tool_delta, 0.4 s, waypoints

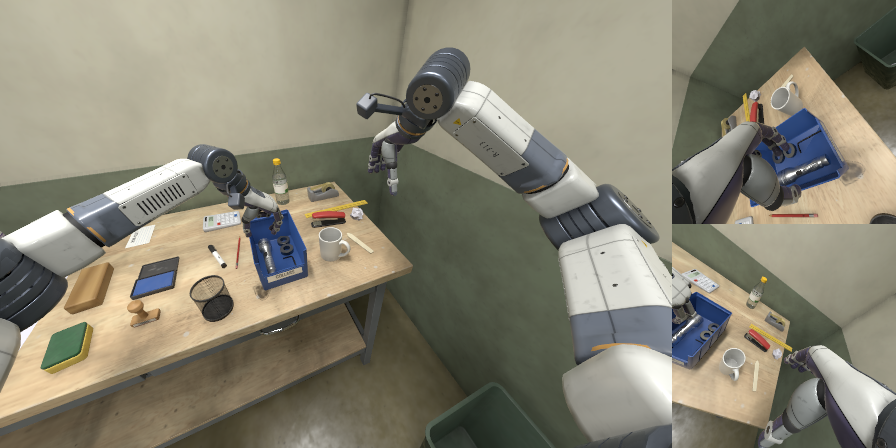R 108 231 482, 0 100 0, -25 0 97, 96, tips 15 -12 123, 21 106 124, 4 106 125, -13 107 122, -28 104 102. L -207 389 483, -26 97 1, -81 -21 -55, 51, tips 15 -14 125, 24 -80 125, 6 -80 125, -10 -40 66, -22 -39 59. Camera 581, 0 60 80, 100 0 0

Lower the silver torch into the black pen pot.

R500500500500500500500 L489474522498496517501t500500500i500500500m500500500r500500500l500500500
